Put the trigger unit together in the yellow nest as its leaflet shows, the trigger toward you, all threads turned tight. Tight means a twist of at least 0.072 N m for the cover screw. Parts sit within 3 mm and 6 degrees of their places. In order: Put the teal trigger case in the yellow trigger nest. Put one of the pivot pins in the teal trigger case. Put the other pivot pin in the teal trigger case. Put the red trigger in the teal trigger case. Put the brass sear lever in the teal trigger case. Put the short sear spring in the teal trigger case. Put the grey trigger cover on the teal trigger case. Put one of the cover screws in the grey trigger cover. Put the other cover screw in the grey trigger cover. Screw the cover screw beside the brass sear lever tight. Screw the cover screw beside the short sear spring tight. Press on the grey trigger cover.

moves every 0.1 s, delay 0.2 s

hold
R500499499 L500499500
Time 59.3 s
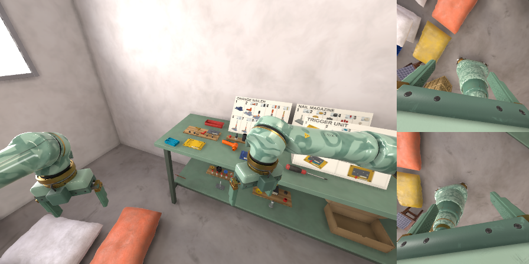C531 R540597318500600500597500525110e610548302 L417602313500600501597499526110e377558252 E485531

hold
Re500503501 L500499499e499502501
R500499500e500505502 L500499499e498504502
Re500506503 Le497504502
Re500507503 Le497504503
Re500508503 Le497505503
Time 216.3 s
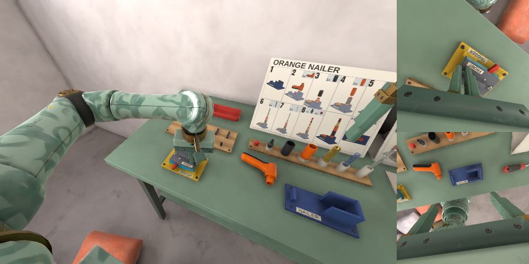C543 R581544289500600500592500460110e621511233 L498602322500600500401500517008e426551325 E524543

hold
hold
L500500499500500500510
L500500499500500500505
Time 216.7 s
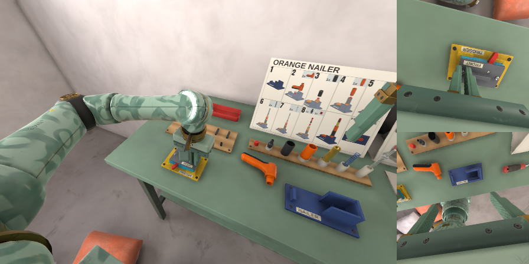C543 R581544289500600500592500460110e621511233 L498602322500600501410500543008e425553325 E524543

hold
hold
L499498500
L500490500
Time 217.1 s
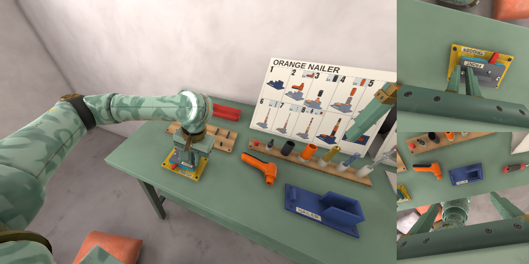C543 R581544289500600500592500460110e621511233 L498602322500600501410500543013e426553325 E524543

L500480499
L497470499
L492463498
L484457496
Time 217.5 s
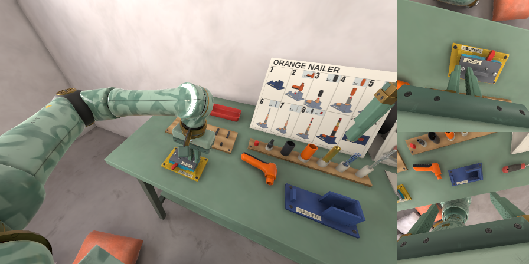C543 R581544289500600500592500460110e621511233 L498596322500600501410500543013e425550325 E524543

L478454495
L476454495
L476458495
L481468496
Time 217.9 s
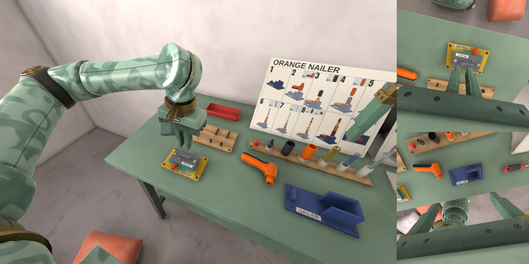C543 R581544289500600500592500460110e621511233 L490577320500600501410500543013e420536325 E524543

L488479497
L494490498
L498497499
hold
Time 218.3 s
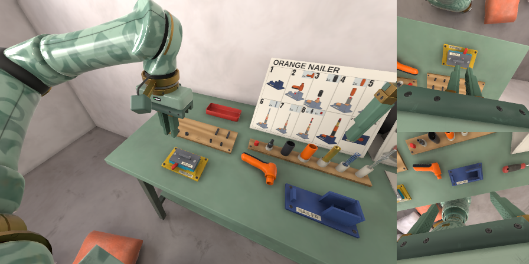C543 R581544289500600500592500460110e621511233 L483565319500600501410500543013e413527321 E524543

hold
hold
hold
hold
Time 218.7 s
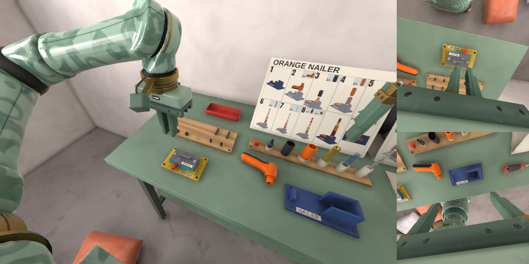C543 R581544289500600500592500460110e621511233 L483565319500600501410499543013e412526321 E524543

hold
hold
hold
hold
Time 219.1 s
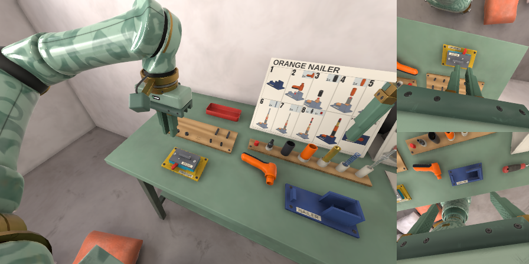C543 R581544289500600500592500460110e621511233 L483565319500600501410499543013e412526321 E524543

done
